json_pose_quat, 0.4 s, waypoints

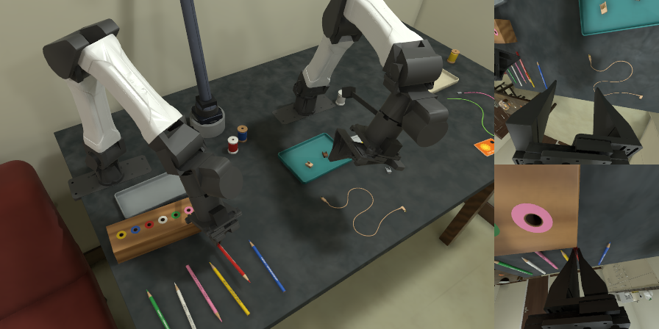R 372 -151 792, 47 11 -88, -16 99 4, 6. L 386 158 912, -1 -38 -93, 28 89 -37, 68. Camera 771 -318 1507, -58 34 -74, 48 88 3
{"right": {"position": [0.372, -0.151, 0.792], "rotation": [0.247, -0.072, 0.966, 0.040], "gripper": 0.006}, "left": {"position": [0.386, 0.158, 0.912], "rotation": [0.025, 0.138, 0.971, -0.192], "gripper": 0.068}}

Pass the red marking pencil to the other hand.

{"right": {"position": [0.345, -0.143, 0.845], "rotation": [0.368, -0.078, 0.925, 0.062], "gripper": 0.000}, "left": {"position": [0.384, 0.070, 0.948], "rotation": [0.063, 0.215, 0.930, -0.291], "gripper": 0.061}}
